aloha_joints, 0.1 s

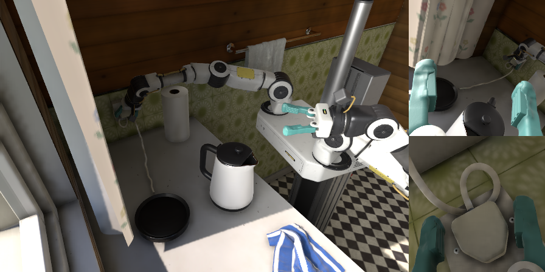R joints 25 74 64 37 89 -71 -82, 697 -339 154, 36 -45 -82, 93 18 30, 66. L joints 113 105 137 137 121 -46 4, 354 252 410, 85 -52 -7, -51 -85 11, 72. Torso joints 697. Camera 723 674 747, -28 -75 -60, -94 35 0
[1.965, 1.825, 2.397, 2.399, 2.109, -0.799, 0.077, 1.00, 0.443, 1.289, 1.112, 0.652, 1.550, -1.241, -1.439, 0.92, 0.697]

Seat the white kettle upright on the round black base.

[1.964, 1.825, 2.397, 2.400, 2.109, -0.799, 0.078, 1.00, 0.484, 1.231, 1.123, 0.809, 1.556, -1.261, -1.334, 0.92, 0.697]
